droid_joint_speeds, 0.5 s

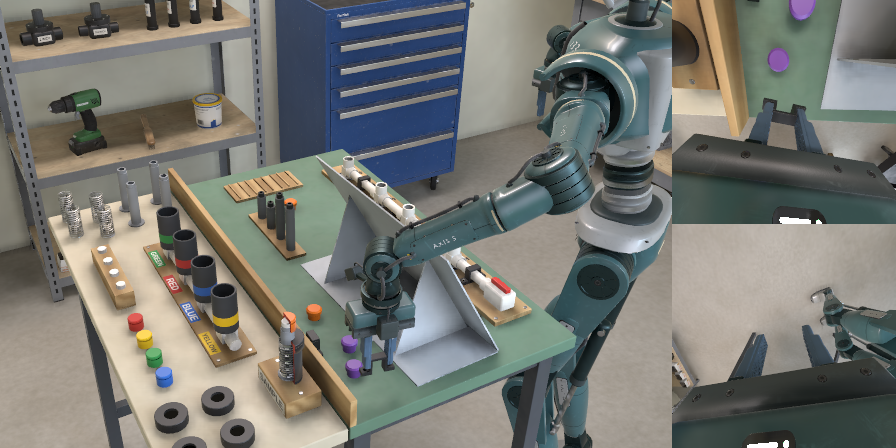R joints 89 97 -109 133 -103 76 -37, 269 -379 151, -1 0 -100, -96 27 1, 50. L joints 84 104 -116 82 96 -58 -64, 217 661 80, 1 1 -100, -64 -77 -1, 30. Torso joints 490. Base. Camera -270 1593 997, 45 -73 -52, -85 -53 1

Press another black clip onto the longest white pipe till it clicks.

[0.00, 0.00, 0.00, 0.00, 0.00, 0.00, 0.00, 0.55, -0.01, 0.27, 0.87, 0.41, -0.13, -0.85, -0.07, 0.99, 0.000, 0.000, 0.000, 0.000]
